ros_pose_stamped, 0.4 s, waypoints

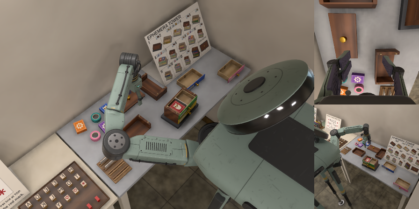R 695 -42 928, -1 0 -100, -100 1 1, 74. Base. Camera 56 503 2005, 39 -44 -81, -74 -67 0
pose: {position: {x: 0.6946, y: -0.0419, z: 0.9278}, orientation: {x: 0.704, y: -0.710, z: -0.003, w: 0.004}}
gripper: {position: 0.0744}
base: {forward: 0.0000, left: 0.0000, turn_left: 0.000}

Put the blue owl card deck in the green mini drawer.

pose: {position: {x: 0.8050, y: 0.0403, z: 0.8948}, orientation: {x: 0.690, y: -0.723, z: 0.000, w: -0.001}}
base: {forward: 0.0000, left: -0.0002, turn_left: 0.000}
